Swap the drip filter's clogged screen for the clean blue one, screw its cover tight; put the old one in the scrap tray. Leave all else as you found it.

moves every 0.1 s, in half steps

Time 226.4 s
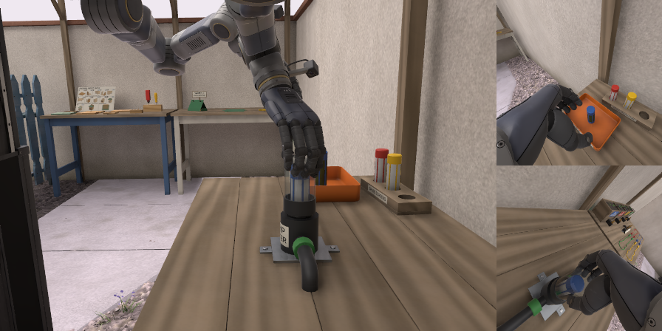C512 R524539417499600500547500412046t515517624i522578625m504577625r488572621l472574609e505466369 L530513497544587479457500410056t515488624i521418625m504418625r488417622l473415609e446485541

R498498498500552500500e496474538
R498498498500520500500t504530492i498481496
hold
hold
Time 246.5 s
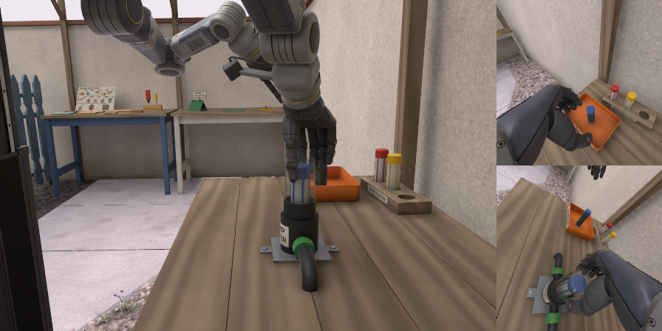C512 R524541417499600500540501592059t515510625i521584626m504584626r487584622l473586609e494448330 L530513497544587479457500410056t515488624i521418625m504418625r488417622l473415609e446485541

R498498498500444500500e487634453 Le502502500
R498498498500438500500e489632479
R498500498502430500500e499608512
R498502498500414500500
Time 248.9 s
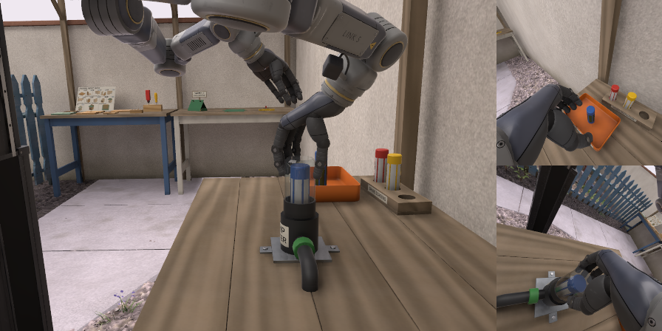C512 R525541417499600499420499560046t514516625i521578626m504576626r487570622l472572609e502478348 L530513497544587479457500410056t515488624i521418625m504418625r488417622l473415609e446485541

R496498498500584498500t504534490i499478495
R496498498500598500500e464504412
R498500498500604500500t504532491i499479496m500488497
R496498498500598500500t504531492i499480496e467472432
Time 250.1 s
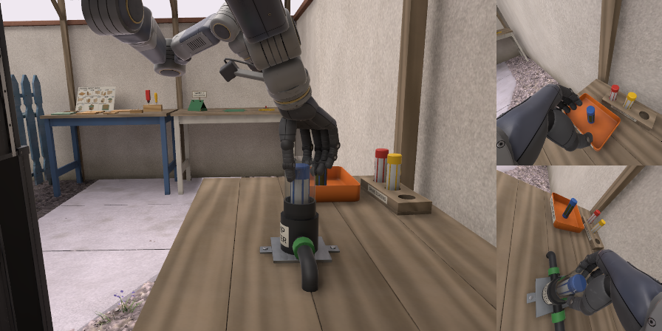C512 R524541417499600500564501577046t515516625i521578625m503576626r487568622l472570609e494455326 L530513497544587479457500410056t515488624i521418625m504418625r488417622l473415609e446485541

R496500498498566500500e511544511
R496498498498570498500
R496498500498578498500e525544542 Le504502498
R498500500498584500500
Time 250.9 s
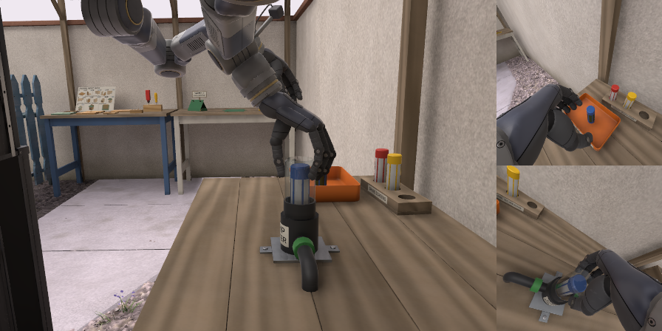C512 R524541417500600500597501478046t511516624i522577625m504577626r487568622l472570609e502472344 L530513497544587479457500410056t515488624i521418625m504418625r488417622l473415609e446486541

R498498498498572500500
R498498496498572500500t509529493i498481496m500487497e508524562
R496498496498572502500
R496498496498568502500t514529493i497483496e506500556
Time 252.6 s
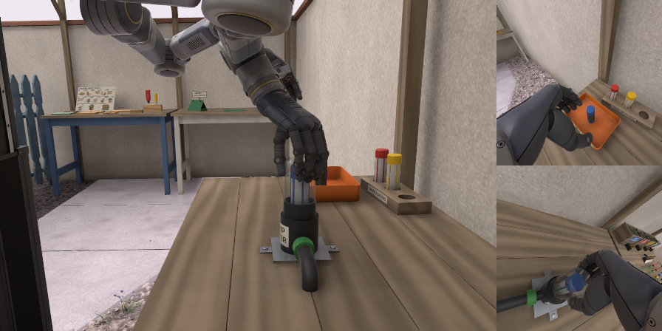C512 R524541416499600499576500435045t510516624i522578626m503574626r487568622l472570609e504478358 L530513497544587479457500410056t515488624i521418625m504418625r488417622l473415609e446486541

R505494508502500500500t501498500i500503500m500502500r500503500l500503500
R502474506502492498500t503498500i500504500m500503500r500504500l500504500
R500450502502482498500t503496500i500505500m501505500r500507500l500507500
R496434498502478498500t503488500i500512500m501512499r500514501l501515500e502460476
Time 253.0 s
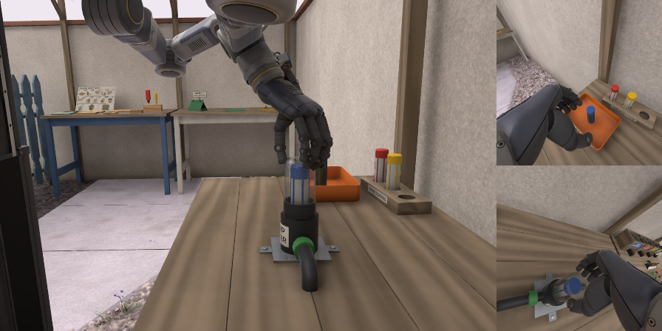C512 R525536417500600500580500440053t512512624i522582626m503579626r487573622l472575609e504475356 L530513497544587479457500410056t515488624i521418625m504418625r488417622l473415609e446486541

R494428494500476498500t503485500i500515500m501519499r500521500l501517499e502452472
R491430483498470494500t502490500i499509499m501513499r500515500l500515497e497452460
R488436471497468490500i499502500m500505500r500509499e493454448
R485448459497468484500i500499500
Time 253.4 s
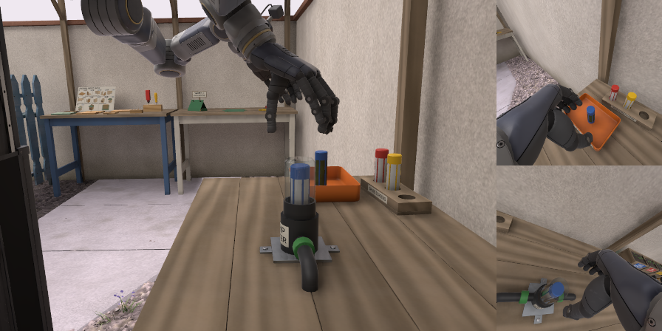C512 R523519413506600500592494461081t515499624i521595626m504595625r487594622l472595607e503465348 L530513497544587479457500410056t515488624i521418625m504418625r488417622l473415609e446486541

R481460447495470480500i500499500
R478468441495470478500t500501500
R476472441495470478500e463466426
R476474441495472478500e457464421
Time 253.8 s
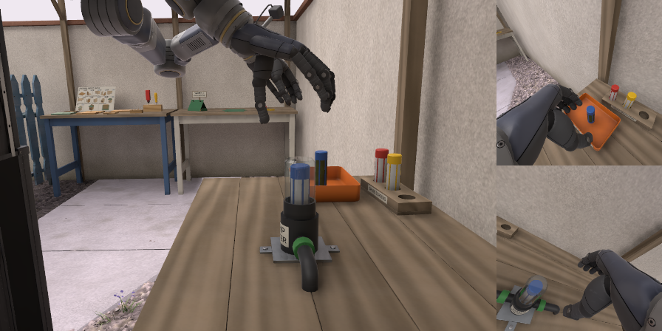C512 R520513402521598499596479480080t515499624i521594626m504595626r487595622l472596607e497457332 L530513497544587479457500410056t515488624i521418625m504418625r488417622l473415609e446486541

R478474443495474478500e449468419
R481478453497478482500e447474431
R486486465497482488500e454482447
R493492482497490492500e476490472
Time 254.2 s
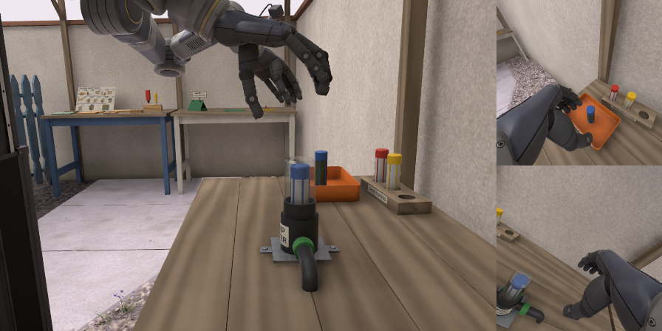C512 R517508392534594500594466499080t515499624i521594626m504595626r487595622l472596607e486452317 L530512497544587479457500410056t515488624i521418625m504418625r488417622l473415609e446486541

R496498494
R498500500
hold
hold
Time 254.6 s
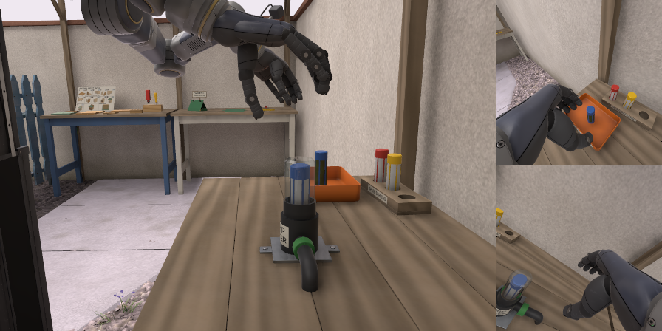C512 R517508392535594500594465499080t515499624i521594626m504595626r487595622l472596607e485451316 L530513497544587479457500410056t515488624i521418625m504418625r488417622l473415609e446486541

hold
hold
hold
hold
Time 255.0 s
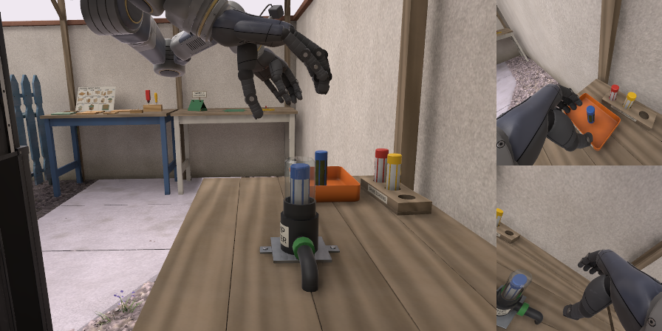C512 R517508392535594500594465499080t515499624i521594626m504595626r487595622l472596607e486451317 L530513497544587479457500410056t515488624i521418625m504418625r488417622l473415609e446486541

hold
hold
hold
hold
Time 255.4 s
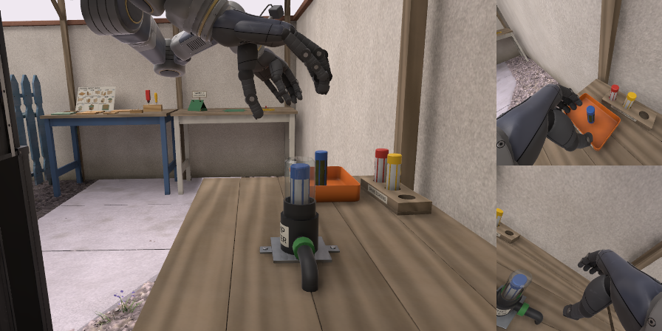C512 R517508392535594500594465499080t515499624i521594626m504595626r487595622l472596607e486451317 L530513497544587479457500410056t515488624i521418625m504418625r488417622l473415609e446486541

done
